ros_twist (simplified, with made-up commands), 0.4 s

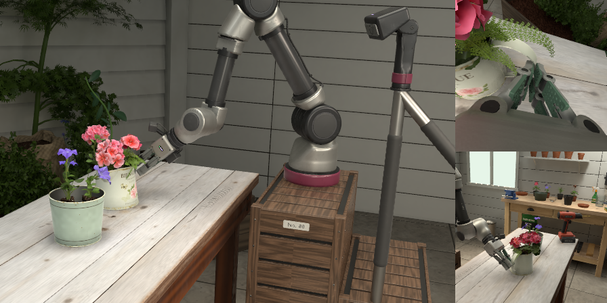R 755 159 86, 76 -7 -64, -8 -100 1, 4. Camera 44 1690 563, 27 -93 -24, -96 -28 4

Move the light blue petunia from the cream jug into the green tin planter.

twist: {linear: {x: 0.068, y: 0.026, z: 0.001}, angular: {x: 0.00, y: 0.00, z: 0.31}}
gripper: {position: 0.000}
